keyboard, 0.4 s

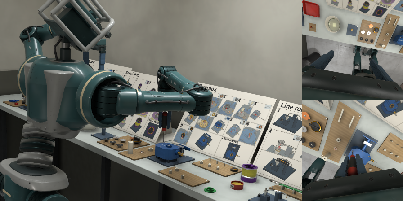R 77 481 1852, 0 100 0, 99 0 -15, 20. L -232 284 2043, 0 100 0, 64 0 -76, 110. Base. Camera 1416, 1 20 98, 100 -5 0

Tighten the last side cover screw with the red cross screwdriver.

R> d1 f1 s2 i1 e47 x20
